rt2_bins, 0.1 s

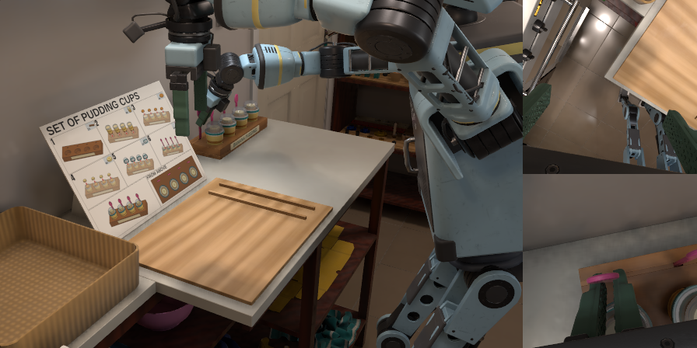R 678 -411 956, 47 -17 -87, -32 -95 1, 9. L 507 362 1255, 0 0 -100, 0 -100 0, 110. Base. Camera 290 1198 1560, 11 -90 -43, -99 -13 2

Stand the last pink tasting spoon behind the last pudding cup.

0 129 127 127 128 128 128 255 128 128 128 128 128 128 0 128 128 128
